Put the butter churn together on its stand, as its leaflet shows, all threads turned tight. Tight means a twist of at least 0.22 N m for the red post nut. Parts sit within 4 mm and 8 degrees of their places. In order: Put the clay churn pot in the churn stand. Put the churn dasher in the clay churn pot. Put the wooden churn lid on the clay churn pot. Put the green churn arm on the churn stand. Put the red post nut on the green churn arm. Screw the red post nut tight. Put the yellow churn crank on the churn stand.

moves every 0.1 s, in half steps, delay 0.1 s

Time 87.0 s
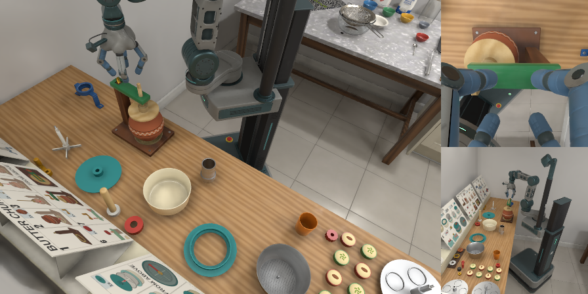C552 R427649448499600500479500598058t500461657i538500658m500538657r462500657e495584473

Rt500501500i499500500m500499500r501500500
Ri503500501m500503501r497500501
hold
B500500502
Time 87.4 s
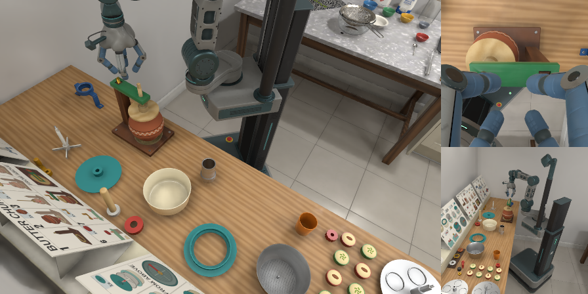C552 R427649448500600500479500598051t500464657i535500657m500535657r465500657e495584473

B500500507
B500500514
B500500523
B500500530
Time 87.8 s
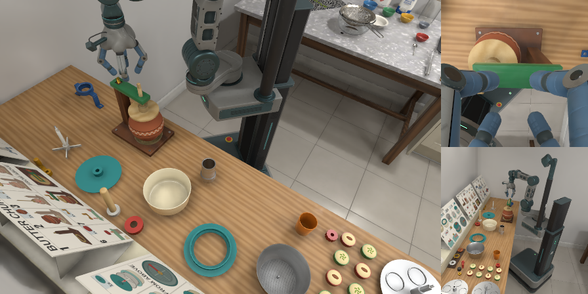C552 R429649445500600500477500597054t500463657i537500658m500537658r463500657e496584471

R501500498 B500500537
B500500544
B500500550
B500500555
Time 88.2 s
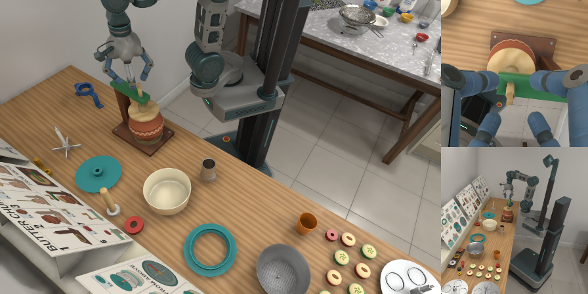C552 R437649433500600500465500594054t500463657i537500658m500537658r463500658e501584467

R500500500500498500500 B500500561
B500500566
B500500570
R502500501 B500500574
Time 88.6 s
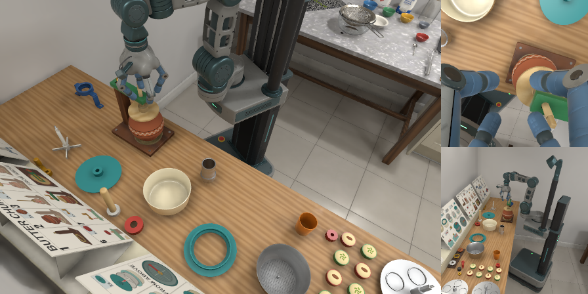C552 R453649417500600500447500585054t500463657i537500658m500537658r463500658e509584463

B500500577
B499500580
R500498500 B499500582
B500500583
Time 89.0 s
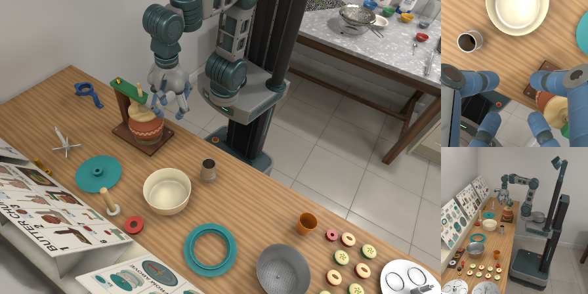C552 R476649402500600500429500570054t500463657i537500658m500537658r463500658e521584460

B500500583
B500500583
B500500582
R500500500 B500500580
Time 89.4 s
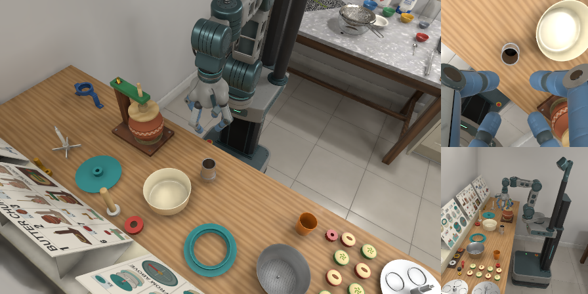C552 R505649392500600500413500550054t500463657i537500658m500537658r463500658e533584459

B500500577
B500500574
B499500571
B499500567
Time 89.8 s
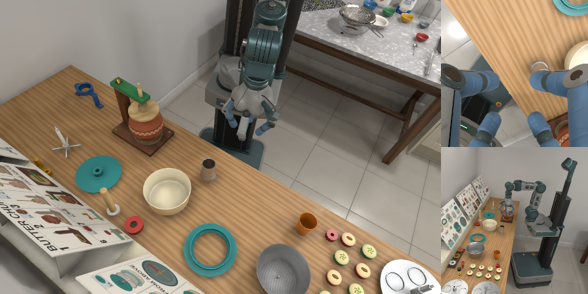C552 R532649390500600500404500528054t500463657i537500658m500537658r463500658e544584462

B500500561
B500500555
B500500550
R497500501 B500500544
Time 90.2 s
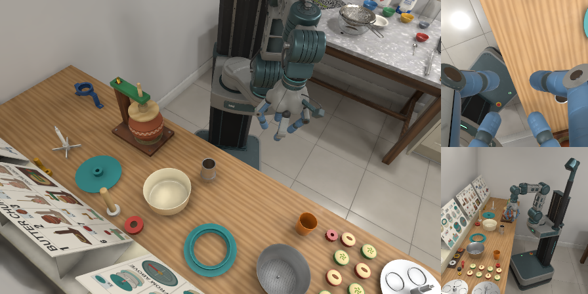C552 R553649392500600500401500510054t500463657i537500658m500537658r463500658e552584465

B500500537
B500500529
B500500522
B500500515
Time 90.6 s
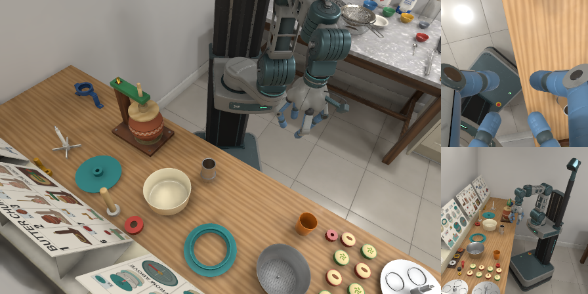C552 R565649396500600500400500500054t500463657i537500658m500537658r463500658e555584467

R498500499500502500500 B500500508
hold
hold
R501500498t500501500i498500500m500499500r501500500
